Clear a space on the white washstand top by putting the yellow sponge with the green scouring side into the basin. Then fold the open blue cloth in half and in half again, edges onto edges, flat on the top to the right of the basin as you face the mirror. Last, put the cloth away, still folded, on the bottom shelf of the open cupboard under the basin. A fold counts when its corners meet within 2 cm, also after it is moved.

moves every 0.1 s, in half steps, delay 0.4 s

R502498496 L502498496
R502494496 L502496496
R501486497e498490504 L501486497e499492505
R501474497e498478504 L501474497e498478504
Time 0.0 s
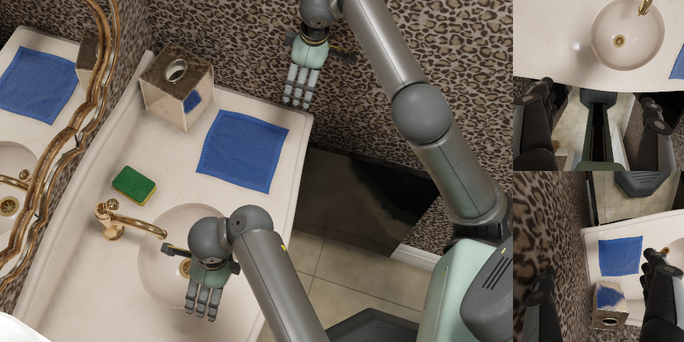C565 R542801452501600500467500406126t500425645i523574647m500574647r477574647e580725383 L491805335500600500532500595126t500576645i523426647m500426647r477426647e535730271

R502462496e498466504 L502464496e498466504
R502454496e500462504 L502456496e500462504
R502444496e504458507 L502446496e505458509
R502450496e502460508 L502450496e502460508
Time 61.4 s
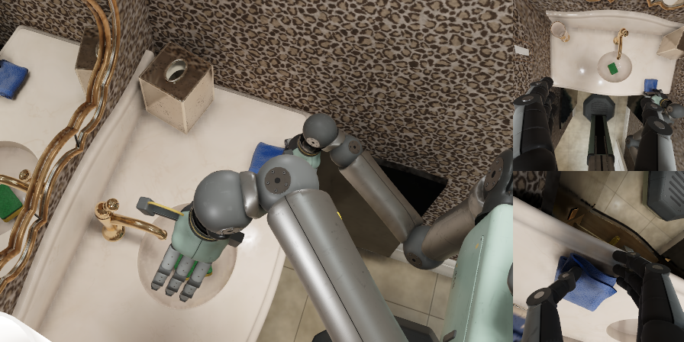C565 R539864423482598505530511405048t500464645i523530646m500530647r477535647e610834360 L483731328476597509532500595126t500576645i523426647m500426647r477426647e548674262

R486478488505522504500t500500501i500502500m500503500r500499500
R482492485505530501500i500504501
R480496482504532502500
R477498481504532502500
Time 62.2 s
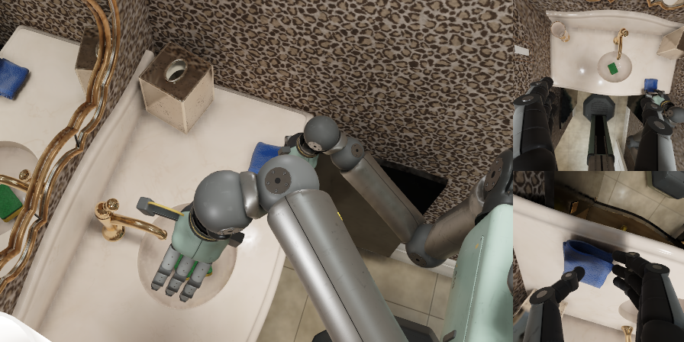C565 R533854419477596514506516402042t500469645i523530647m500529646r477530646e614835365 L483730328476597509532500595126t500576645i523426647m500426647r477426647e548674262

R488498488502518503500
R495496491501510502500
hold
hold
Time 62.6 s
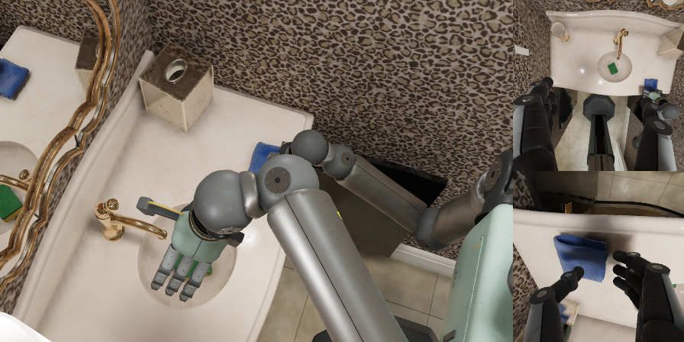C565 R528854416480595522484519403043t500468645i523530647m500530646r477530646e617835375 L483731328476597509532500595126t500576645i523426647m500426647r477426647e548674262

hold
R504500502500494500500t500504500i500496500m500497501r500497501
R509500506501486497500t500506500i500495500m500496501r500496501
R513502511501476495500i500495500r500495500
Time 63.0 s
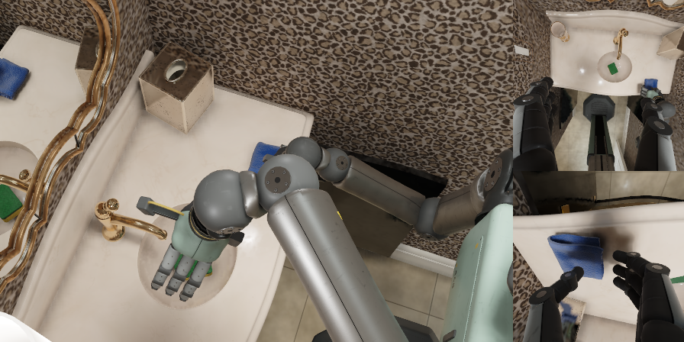C565 R527854415481595525477520405043t500468645i523530647m500530646r477530646e617834377 L483731328476597509532500595126t500576645i523426647m500426647r477426647e548674262

R517502513501470495500t500506500i500495500m500495500r500494500
R518502515501468495500t500505500i500495500m500494500r500494500
R517500516503466493500t500504499i500498499m500497499r500498499
R518500517503466493500t500502500i500499500m500498500r500499500
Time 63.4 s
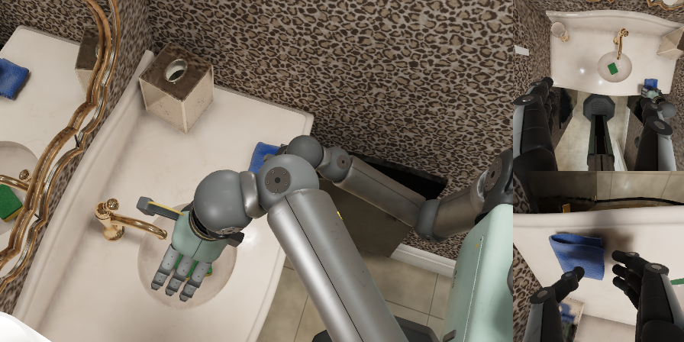C565 R528854416481595523484521403038t500471645i523527647m500527647r477528647e617835374 L483731328476597509532500595126t500576645i523426647m500426647r477426647e548674262

R519502516502468492500t500502500i500499500m500499500r500499500
R518502515502466492500t500505499i500497500m500497500r500497500
R517502516501466495500t500501500i500501500m500499500r500499500
R516502514501470495500i500499500r500499500
